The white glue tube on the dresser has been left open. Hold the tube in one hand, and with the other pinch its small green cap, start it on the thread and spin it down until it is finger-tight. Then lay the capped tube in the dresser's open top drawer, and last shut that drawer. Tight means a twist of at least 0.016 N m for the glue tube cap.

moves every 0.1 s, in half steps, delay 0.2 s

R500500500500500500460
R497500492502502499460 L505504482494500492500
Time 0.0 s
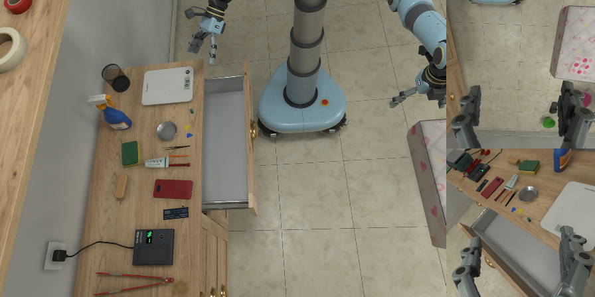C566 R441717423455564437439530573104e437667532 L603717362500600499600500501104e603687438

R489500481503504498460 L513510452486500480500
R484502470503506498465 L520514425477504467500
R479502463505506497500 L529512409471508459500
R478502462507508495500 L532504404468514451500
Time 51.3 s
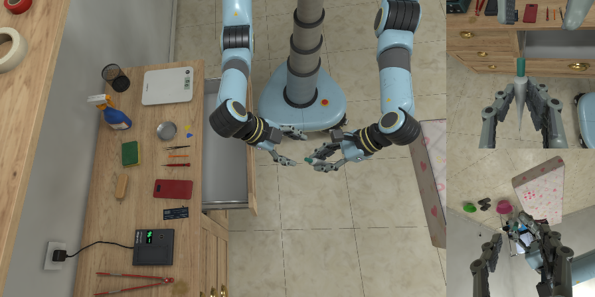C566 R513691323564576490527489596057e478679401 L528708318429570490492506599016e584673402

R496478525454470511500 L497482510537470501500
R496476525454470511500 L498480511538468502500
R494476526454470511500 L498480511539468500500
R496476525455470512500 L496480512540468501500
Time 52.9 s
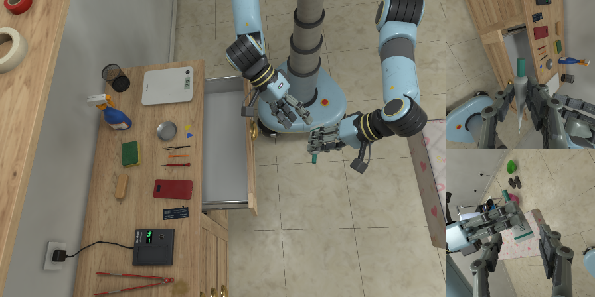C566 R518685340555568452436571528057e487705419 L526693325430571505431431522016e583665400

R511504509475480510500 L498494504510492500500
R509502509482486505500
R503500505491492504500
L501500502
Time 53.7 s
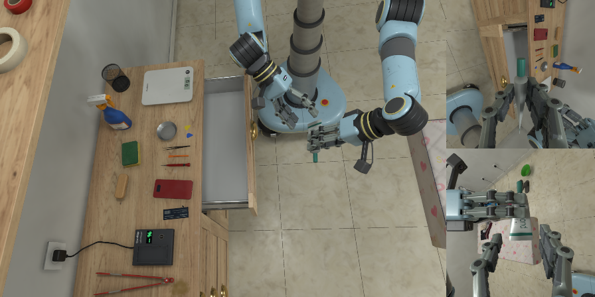C566 R520686342558563449428569503057e488709424 L526692326430571505430429512016e583665400

R516514488500500503500
R531530478502500506500
R533536474
R528530478
R515518487
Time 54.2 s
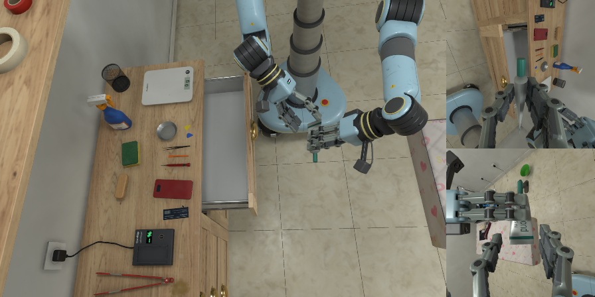C566 R524690339557565449426567503057e494709424 L526692326430571505430429512016e583665400

hold
hold
hold
R500498503500500500478
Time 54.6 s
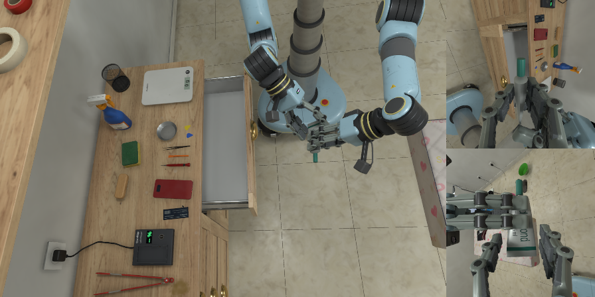C566 R527693336556565449426567503057e496709425 L526692326430571505430429512016e583665400

hold
hold
hold
hold
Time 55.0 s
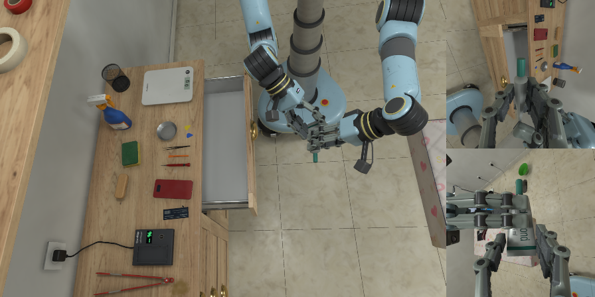C566 R527693337556565449426567503041e496709425 L526692326430571505430429512016e583665400

hold
hold
hold
R500500500 L501498502500500500525
hold
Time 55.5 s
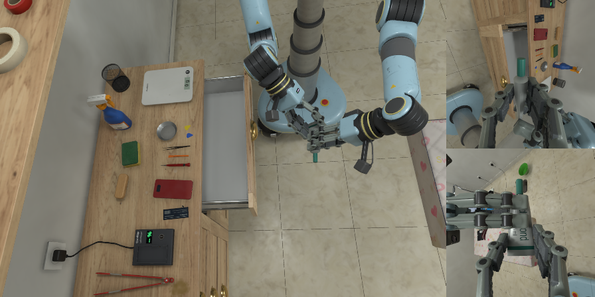C566 R527693337556565449426567503038e496709425 L526692326429571505430429512017e583665400

hold
L498500501
hold
hold
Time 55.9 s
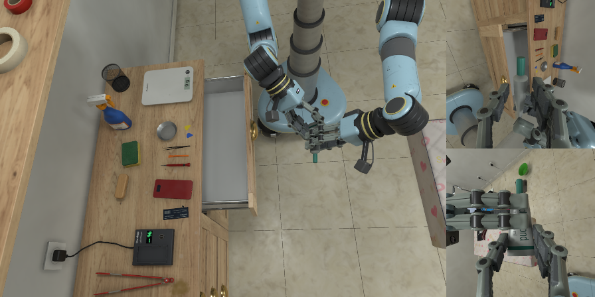C566 R527693337556565449426567504038e496709425 L526692326429571505430429512042e583665400

hold
hold
L512488499
L532472500
L550454499
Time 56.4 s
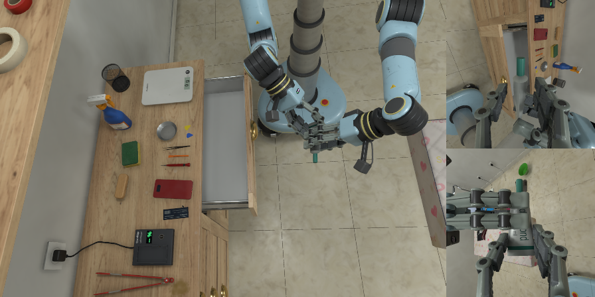C566 R527693337556565449426567504038e496709425 L526691326429571506430429512042e583665400

L562446498
R488508504501502504500 L562442498
R463528507504504509500 L558446498
R439548511506508515500 L549454500
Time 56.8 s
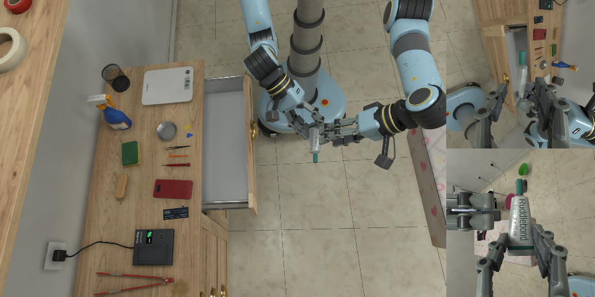C566 R526695337555566449425566504038e496709425 L539680325429571505430429512042e589664398

R420560515509512520500 L539464500
R412568518509514523500 L526476499
R409572517510514525500
R407574517510514525500
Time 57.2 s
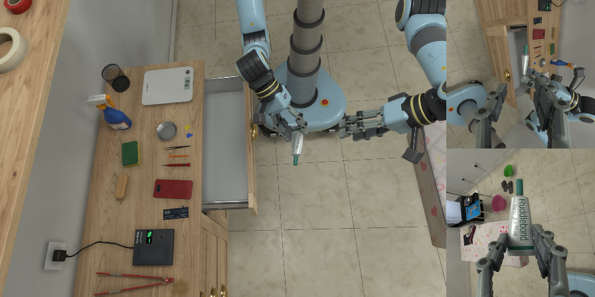C566 R512705339543575449418556513038e488713429 L546674325429571505430429512042e593660397

R405574518512514524500
R405574518512514524500
R405572518510514525500
R406572520511514526500
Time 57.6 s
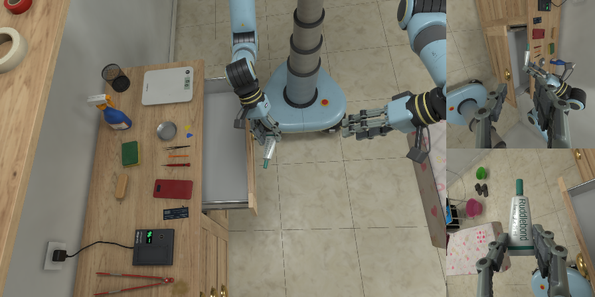C566 R490722343523585453411538526038e477718435 L546673325429571505430429512042e594660397

R406572520511514526500
R406572520510514525500
R406572520510514525500
R411576519510514525500
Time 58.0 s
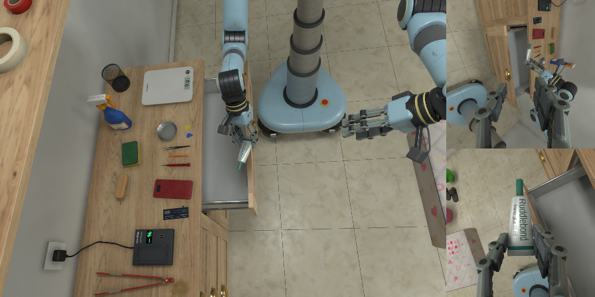C566 R471737347503591458409520537038e469720441 L546673325429571505430429512042e594660397

R418582516511512522500
R430592515508510519500
R444598510506508515500
R461606508504506512500
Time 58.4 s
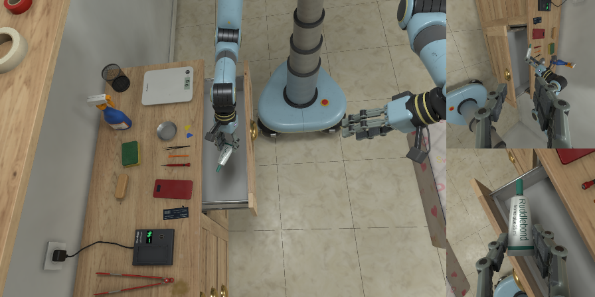C566 R457752350489593464410506544038e463722446 L546673325429571505430429512042e594660397

R479610505502504506500 L501498502
R492614503500502503500
R498616501
R503616500
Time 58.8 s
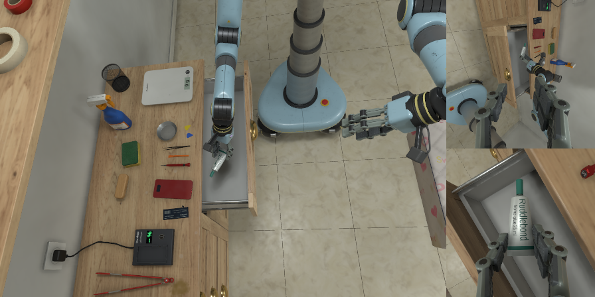C566 R450775351482593467412500547038e464723449 L546673325430571505430429512042e594660397

R503612500
R506604501
R506592498
R504574499
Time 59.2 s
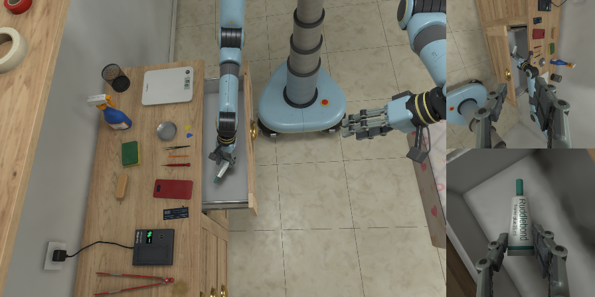C566 R450800351482593467412500547038e468722446 L546673325430571505430429512042e594660397

R506556498
R506538498
hold
R502502499
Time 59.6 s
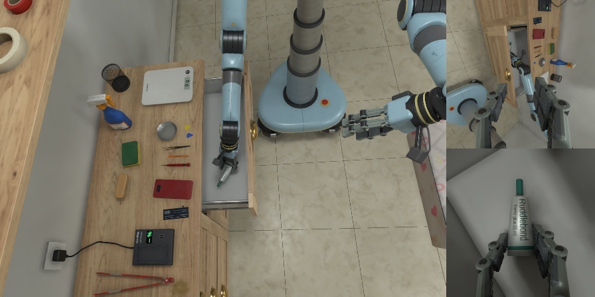C566 R451811351482592466412500547038e470719439 L546673325430571505430429512042e594660397

hold
hold
R500500500
R500504500
R500508500
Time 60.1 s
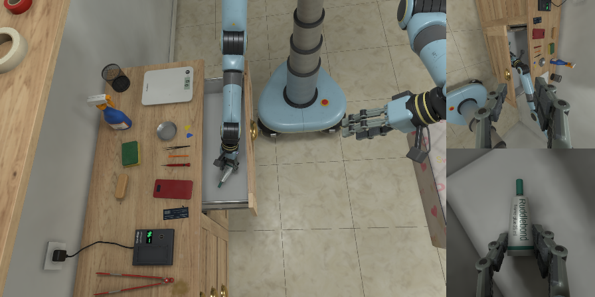C566 R451812351482592466412500547038e470719439 L546673325429571505430429512042e594660397

R501508502
R501508502
R500508500
R500498500
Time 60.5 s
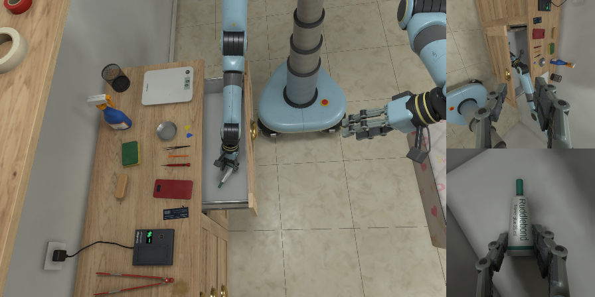C566 R451813351482592467412500547038e470718437 L546673325429571505430429512042e594660397

hold
hold
hold
hold
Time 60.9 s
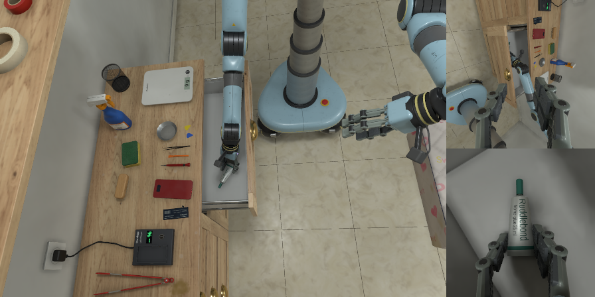C566 R451813351482592466412500547038e470718437 L546673325429571505430429512042e594660397

hold
R500500500500500500512
hold
hold
hold
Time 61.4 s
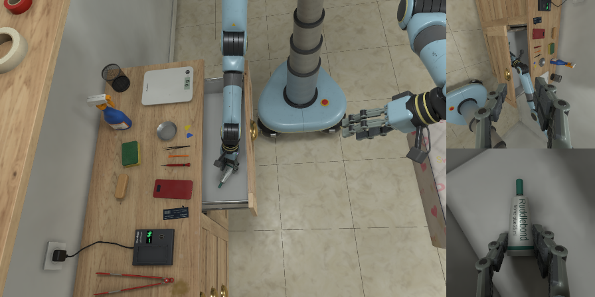C566 R451813351482592466412500547041e470718437 L546673325429571505430429512042e594660397

hold
hold
R500490500
R500462497
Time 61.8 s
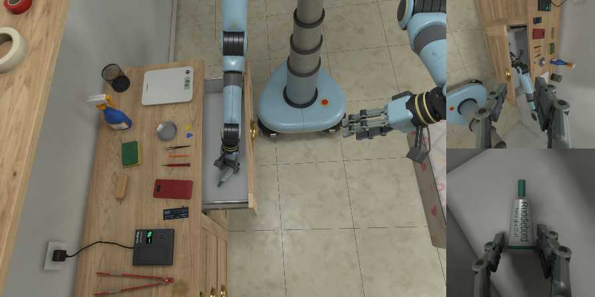C566 R451813351482592466412500547050e470718437 L546673325429571505430429512042e594660397

R499430496
R499404496
R501392494
R501386492
